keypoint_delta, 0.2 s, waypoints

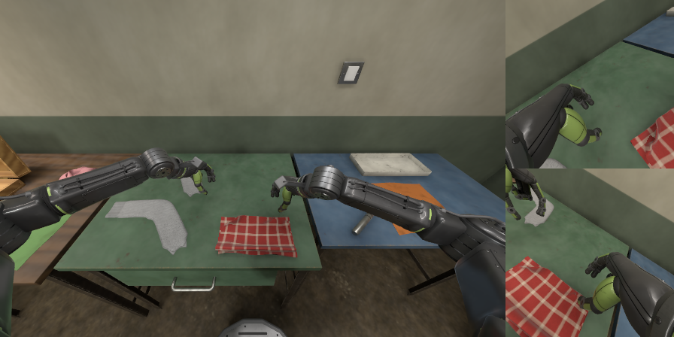R 87 466 363, -25 97 -5, -18 0 98, 48, tips 15 15 124, 24 78 126, 7 78 125, -10 40 66, -21 39 59. L -168 466 438, 26 97 -4, -17 1 -99, 48, tips 15 -15 124, 24 -78 125, 6 -78 125, -10 -40 66, -21 -39 59. Base. Head 0 41. Camera 1412, 0 66 75, 100 0 0

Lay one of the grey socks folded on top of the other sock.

R502500500500500495498500504t500500500i500500500m500500501r500500500l500500500 L501499499502501505500500496t500499500i500500500m500500500r500500500l501500500 B520542500 E503500
